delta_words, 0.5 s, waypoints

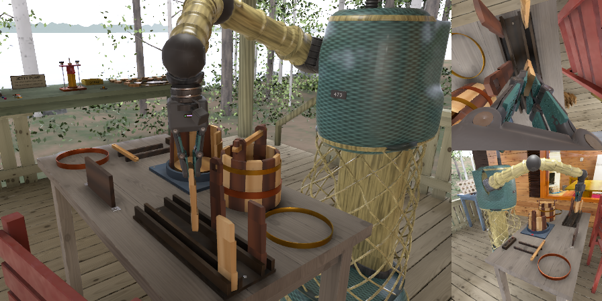R -74 283 734, 3 100 0, -99 3 -16, 11. Base. Camera 1271, 0 32 95, 100 -1 0

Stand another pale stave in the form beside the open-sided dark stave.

R left 21 up 1 away 92 tipaway 1 cw 35 close 11 B500500500
